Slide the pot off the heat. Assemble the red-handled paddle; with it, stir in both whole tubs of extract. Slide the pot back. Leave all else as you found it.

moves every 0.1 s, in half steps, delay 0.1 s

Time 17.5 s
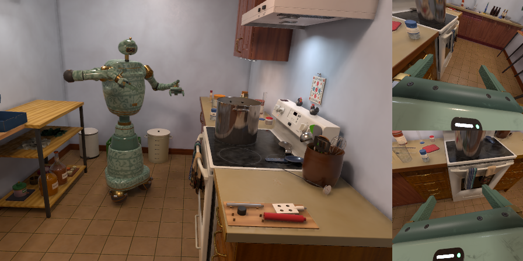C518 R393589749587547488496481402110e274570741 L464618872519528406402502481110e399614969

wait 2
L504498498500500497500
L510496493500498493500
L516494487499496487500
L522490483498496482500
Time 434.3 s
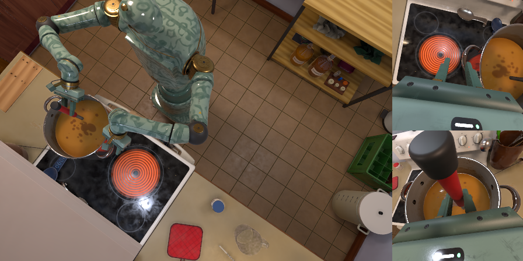C581 R360758308471559425407500536025e335746405 L411761268464582455422500562036e502726282

R568498512
R584498484
R582498448
R556498418
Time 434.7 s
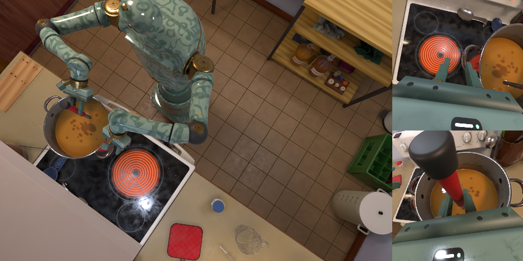C581 R375758306471560425407500536025e340742393 L411761269464582455422500562036e502726282

R524498400
R490498400
R462498408
R434496422
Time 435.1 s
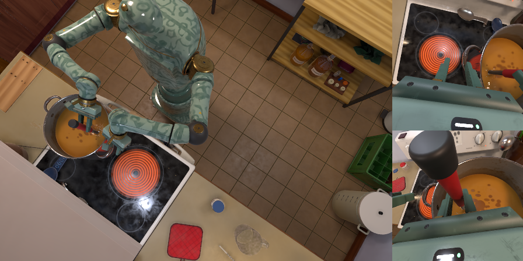C581 R378758285471560425407500536025e349743379 L411761268464582455422500562036e502726282

R414498442
R400498476
R398496516
R412496554
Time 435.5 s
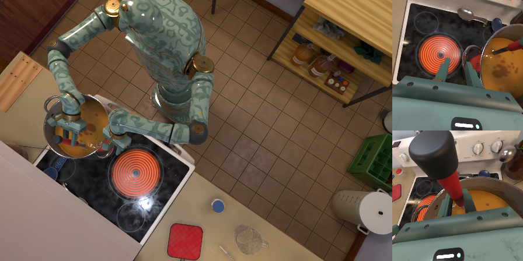C581 R359758274472560425407500535025e346746381 L411761268464582455422500562036e502726282

R438496580
R472498598
R500498608
R526498604
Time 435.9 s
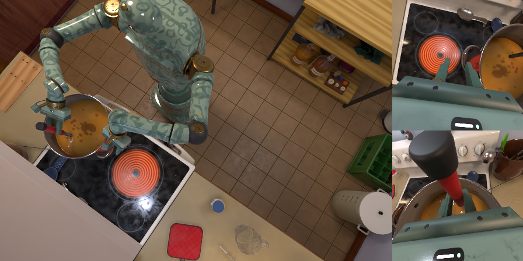C581 R348757296471559424407500535025e336748400 L411761268464582455422500562036e502726282

R550500594
R572500576
R588498554
R600498518
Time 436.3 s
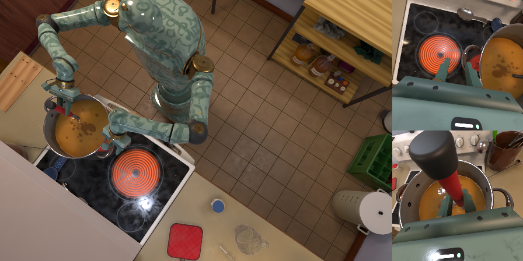C581 R360758312471559425407500536025e334745408 L411761268464582455422500562036e502726282

R602500482
R586498446
R560498418
R528498402
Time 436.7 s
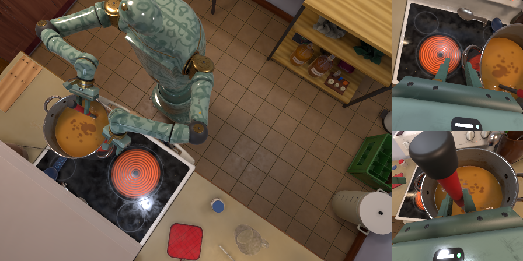C581 R379758305471560425407500536025e342740389 L411761268464582455422500562036e502726282

R500498396
R472496404
R450496416
R426498434
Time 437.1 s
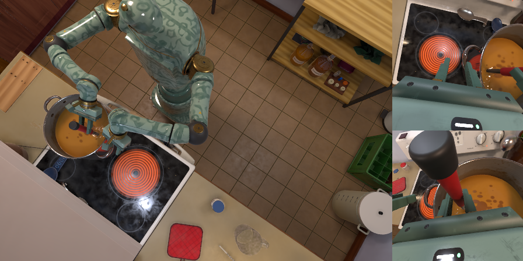C581 R378758283471560425407500536025e349743378 L411761268464582455422500562036e502726282

R408498456
R398498494
R402496536
R426496572
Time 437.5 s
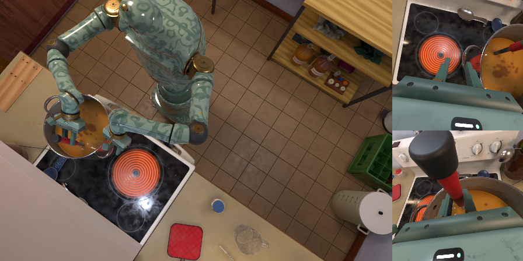C581 R358758277472560425407500536025e345746384 L411761268464582455422500562036e502726282

R460496594
R496498604
R526498600
R556498586
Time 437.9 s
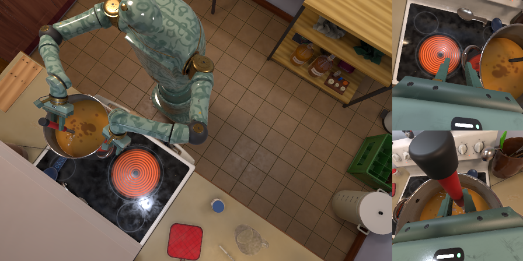C581 R352758297471559424407500535025e336747402 L411761268464582455422500562036e502726282

R578500566
R592500526
R596498486
R576498442
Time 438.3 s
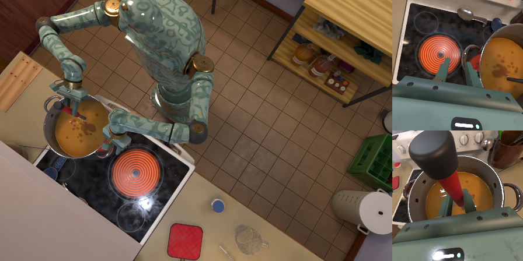C581 R369758307471559425407500536025e338743397 L411761269464582455422500562036e502726282

R544498412
R504498402
R470498406
R438498428
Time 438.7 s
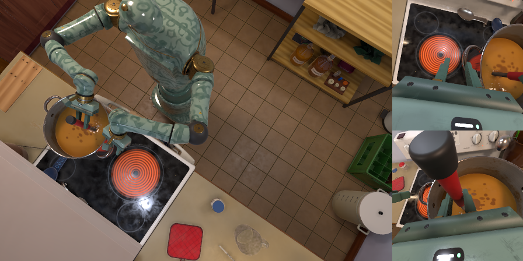C581 R375758288471560425407500536025e346743382 L411761268464582455422500562036e502726282

R414498454
R406498498
R414496542
R446496580
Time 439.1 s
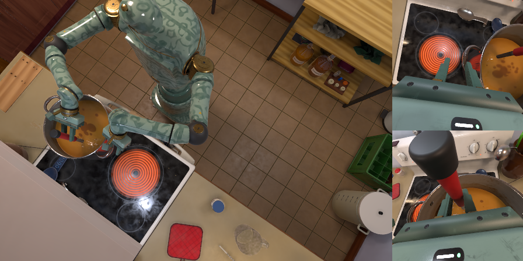C581 R358758282472560425407500535025e342747388 L411761268464582455422500562036e502726282

R482496602
R520498602
R544500588
R534500552
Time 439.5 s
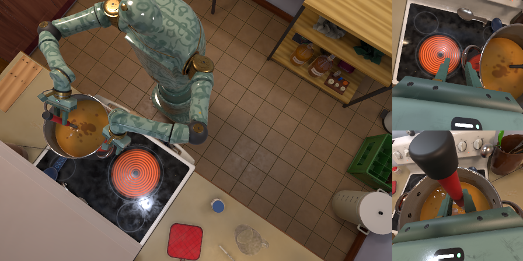C581 R356758302471559424406500535025e335746404 L411761268464582455422500562036e502726282

R512498516
hold
hold
hold
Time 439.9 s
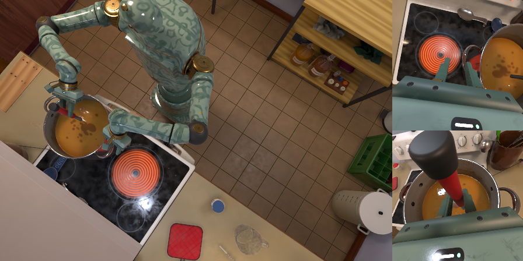C581 R359758306471560425407500536025e335746405 L411761268464582455422500562036e502726282

hold
R546498514
R588498518
R596496488
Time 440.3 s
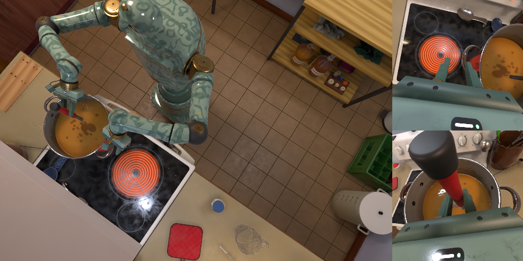C581 R365758308471559425407500536025e336743402 L411761268464582455422500562036e502726282

R584498450
R552498418
R518498400
R486498400
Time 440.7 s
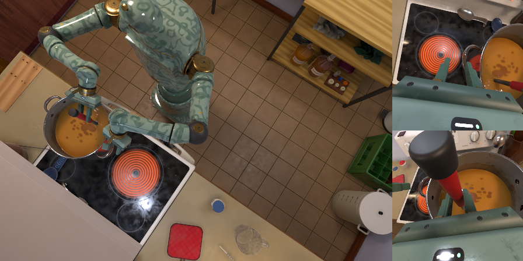C581 R380758293471560425407500536025e345741384 L411761268464582455422500562036e502726282

R460498406
R432498422
R412496444
R400498482
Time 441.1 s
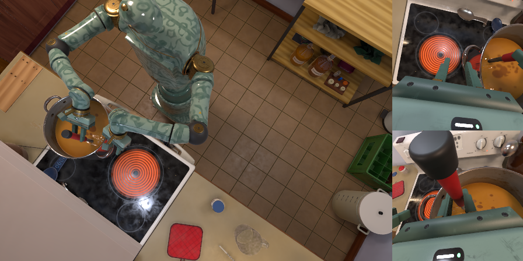C581 R367758275472560425407500536025e350745378 L411761268464582455422500562036e502726282

R398496520
R416496558
R442496586
R476496600
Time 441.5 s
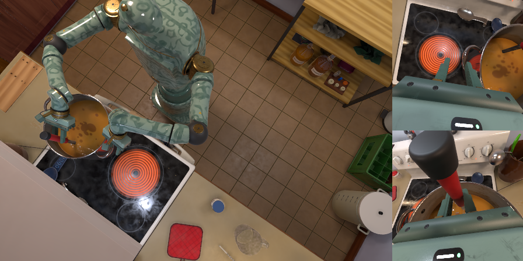C581 R350758282472559425407500535025e340747391 L411761268464582455422500562036e502726282

R504498606
R532500604
R554500594
R574498572
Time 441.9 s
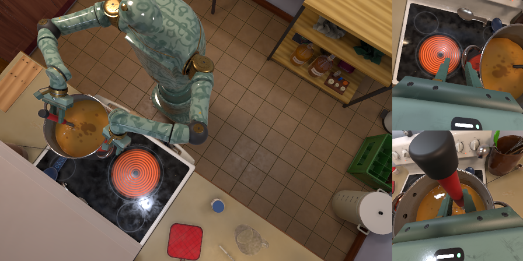C581 R354758307471559424407500536025e334747408 L411761268464582455422500562036e502726282

R590498550
R602500512
R602498476
R586498440
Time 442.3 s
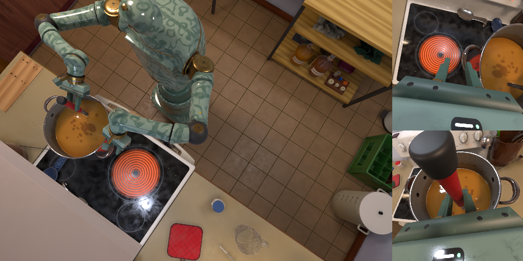C581 R371758312471559425407500536025e337741399 L411761268464582455422500562036e502726282

R558498414
R524498402
R494498398
R466498404
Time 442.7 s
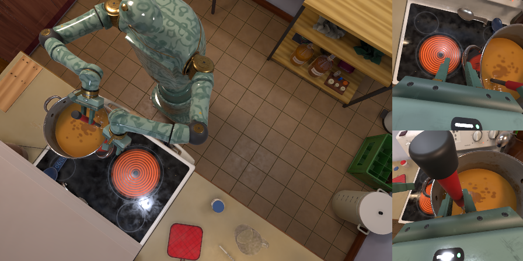C581 R381758290471560425407500536025e347741381 L411761268464582455422500562036e502726282

R446498416
R422496436
R404496460
R400498502
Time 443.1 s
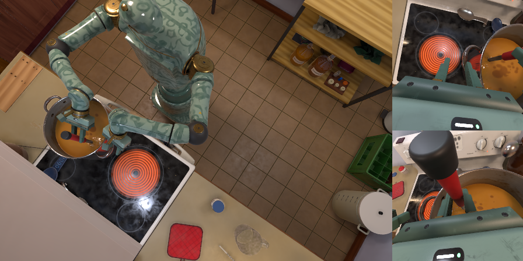C581 R368758276472560425407500536025e349745378 L411761268464582455422500562036e502726282

R406496542
R434496576
R466498596
R500498604
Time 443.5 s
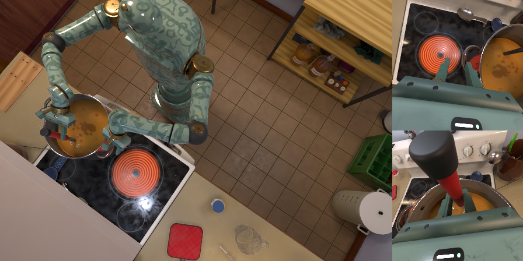C581 R351758286472559425406500535025e339747394 L411761268464582455422500562036e502726282

R530498600
R560498582
R584498562
R594498520
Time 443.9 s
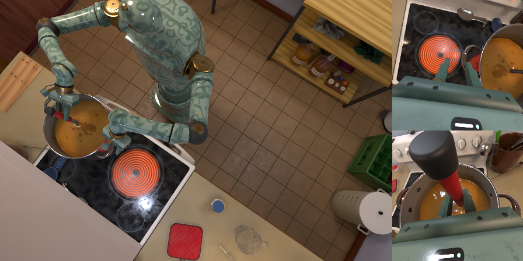C581 R359758306471559424407500536025e335745404 L411761268464582455422500562036e502726282

R594498478
R570500438
R536498412
R498498402
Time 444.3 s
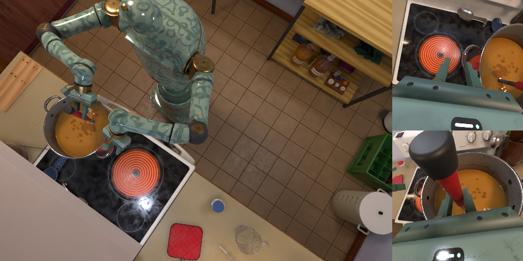C581 R377758296471560425407500536025e343741387 L411761268464582455422500562036e502726282

R464498406
R434498428
R414496458
R408496508
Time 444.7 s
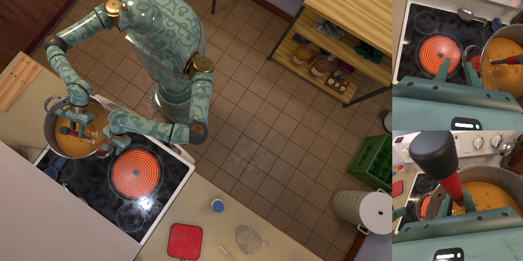C581 R367758280472560425407500536025e346745382 L411761268464582455422500562036e502726282

R416496554
R448498586
R486498600
R524496598
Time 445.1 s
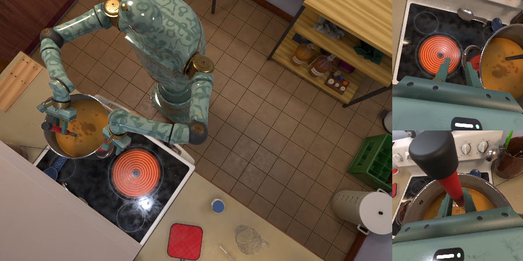C581 R353758293471559424407500535025e337747399 L411761268464582455422500562036e502726282

R548498584e484484550
R536500550e492484528
hold
hold
